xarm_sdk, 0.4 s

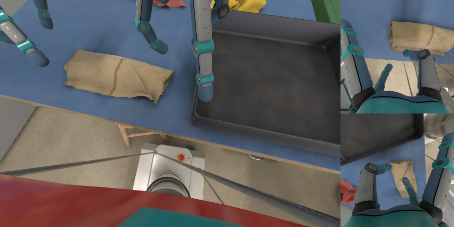R 297 19 122, -1 0 -100, -40 92 0, 36, tips 0 -25 123, 96 0 109, 0 25 123, -92 0 112. L 296 259 117, 0 -1 -100, 73 -69 1, 37, tips 0 25 123, 96 0 109, 0 -25 123, -96 0 109. Base. Head 9 69. Camera 133 9 259, 36 5 -93, 15 -99 0
right.set_servo_cartesian([297.1, 19.1, 122.5, -180.0, -0.4, -156.4])
right.set_gripper_position(245)
right.move_thumb(0.0, -24.9, 123.1)
right.move_index(95.8, 0.0, 108.9)
right.move_middle(0.0, 24.7, 123.3)
right.move_ring(-92.2, 0.0, 112.1)
left.set_servo_cartesian([296.1, 259.4, 117.5, 179.7, 0.6, 46.6])
left.set_gripper_position(247)
left.move_thumb(0.0, 25.0, 122.6)
left.move_index(96.1, 0.0, 108.7)
left.move_middle(0.0, -25.0, 122.9)
left.move_ring(-95.9, 0.0, 108.7)
base.move(0.0, 0.0, 0.0)
head.move(8.6, 68.6)

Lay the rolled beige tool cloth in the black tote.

right.set_servo_cartesian([295.5, 18.8, 123.1, -180.0, -0.4, -156.4])
right.set_gripper_position(242)
right.move_thumb(0.0, -24.5, 123.0)
right.move_index(95.9, 0.0, 108.8)
right.move_middle(0.0, 24.4, 123.2)
right.move_ring(-95.7, 0.0, 108.7)
left.set_servo_cartesian([295.0, 258.2, 118.2, 179.6, 0.4, 46.5])
left.set_gripper_position(248)
left.move_thumb(0.0, 25.1, 122.6)
left.move_index(96.4, 0.0, 108.7)
left.move_middle(0.0, -25.1, 122.9)
left.move_ring(-96.0, 0.0, 108.5)
base.move(-1.6, 1.4, -1.3)
head.move(8.6, 68.5)
